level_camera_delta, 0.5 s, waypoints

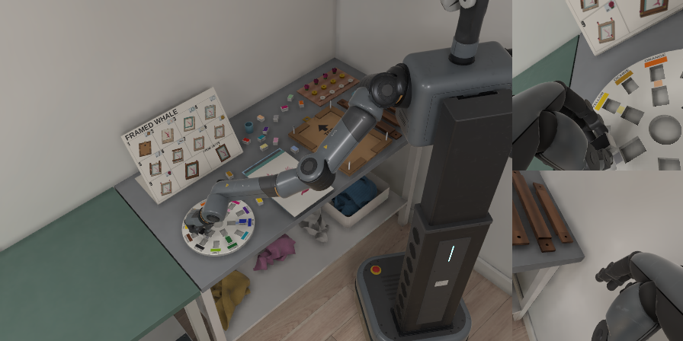R 626 1312 1422, -1 100 1, 28 -1 96, 96, tips 17 -13 122, 29 106 123, 6 107 125, -18 107 121. L -325 1399 1067, 1 100 0, 87 -1 -50, 15, tips 17 -31 123, 25 -62 125, 6 -63 125, -14 -42 56. Base. Camera 2252, -7 72 69, 100 10 0

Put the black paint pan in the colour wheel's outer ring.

R500500500t500500500r500500500 L499511480500505500486t502484495i499508498m500508497r500501500 B500500500
